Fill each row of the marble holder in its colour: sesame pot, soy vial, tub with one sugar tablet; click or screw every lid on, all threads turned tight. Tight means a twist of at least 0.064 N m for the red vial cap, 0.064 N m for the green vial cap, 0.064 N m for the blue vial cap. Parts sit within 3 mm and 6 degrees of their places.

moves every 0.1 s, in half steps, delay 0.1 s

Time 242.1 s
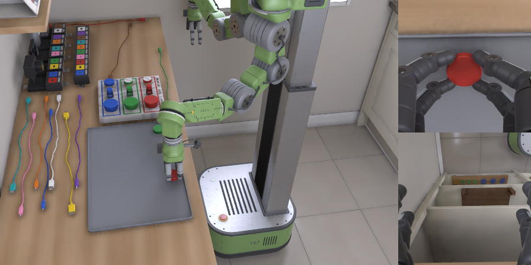C541 R502790766500600500518500402126t518426647i518574647m482574647r482426647e536744699 L487778517500600500514500401018t520516646i518482646m482482646r482517645e540737569

L464434544500516500500
L447456566500516500500t498478489
L436482579500516500500
L436496587502516500500
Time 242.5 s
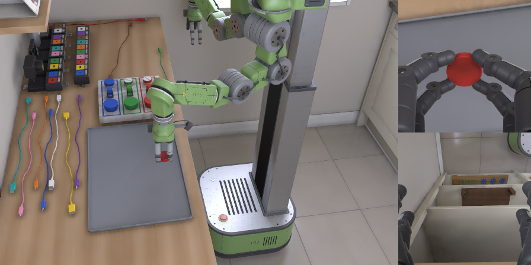C541 R502790766500600500518500402126t518426647i518574647m482574647r482426647e536744699 L478766528500600499503499400017t520515646i518482646m482482646r482517645e538728571

L438500587502516500500
L444500589500516500500
L446498592500518500500
L450498594502518502500
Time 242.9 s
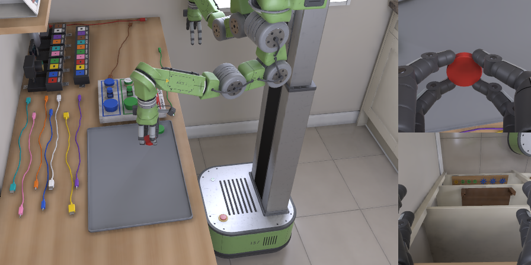C541 R502790766500600500518500402126t518426647i518574647m482574647r482426647e536744699 L463766550501600499489499401017t520516646i518482646m482482646r482517645e531726577

L453500596502516502500
L459500598502516500500
L463500600502516500500
L467498603502516502500
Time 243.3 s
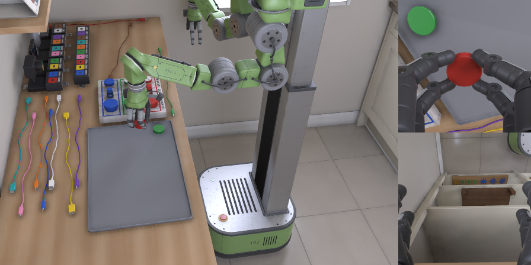C541 R502790766500600500518500402126t518426647i518574647m482574647r482426647e536744699 L455766569501600499478499402017t520516646i518482646m482482646r482517645e528725582

L473498603502516502500
L479498603502516500500
L483498605502516500500
L489498606502516502500t497478489i501532483m501532483r501469484
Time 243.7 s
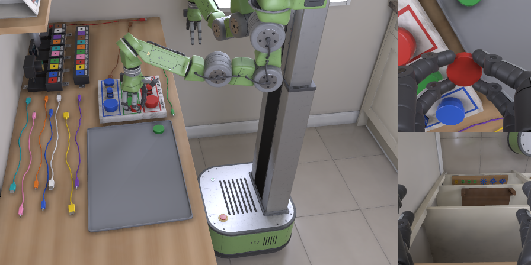C541 R502790766500600500518500402126t518426647i518574647m482574647r482426647e536744699 L449766592501600499466499406017t520516646i518482646m482482646r482517645e523724589

L495500606500518502500i501532483m501532483r501469484
L501500606502516500500i501532483m501532483r501469484
L505498606502516500500i502532483m502532483r502469484
L511498605502516500500i502532483m502532483r502469484
